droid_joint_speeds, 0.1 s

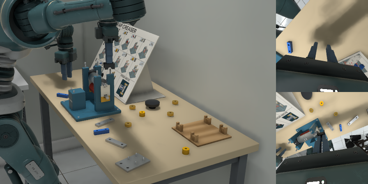R joints 110 55 -101 136 -79 85 92, 310 -181 220, 1 -1 -100, -22 -98 0, 4. L joints 82 59 -114 137 -116 73 -148, 275 207 49, -1 0 -100, 77 64 -1, 30. Torso joints 432. Base. Camera -207 -1340 576, 45 82 -35, 88 -48 1

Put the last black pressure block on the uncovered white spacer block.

[-0.11, -0.38, 0.08, -0.05, -0.04, -0.07, -0.28, 1.00, 0.00, -0.01, 0.00, 0.01, 0.00, 0.01, 0.02, 0.73, -0.001, 0.000, 0.000, 0.00]
